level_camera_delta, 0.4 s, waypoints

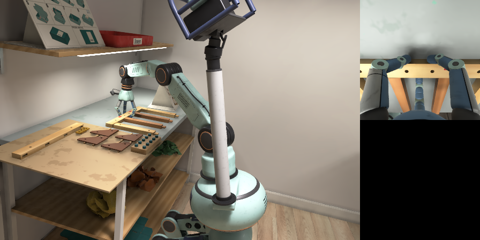R -262 518 1602, 0 100 0, 73 0 68, 46, tips 0 -30 145, 24 12 145, -32 16 147. Base. Camera 534, 4 31 95, 99 -12 0

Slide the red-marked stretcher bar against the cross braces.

R501501501500499500485t500504498i495499499m514494497
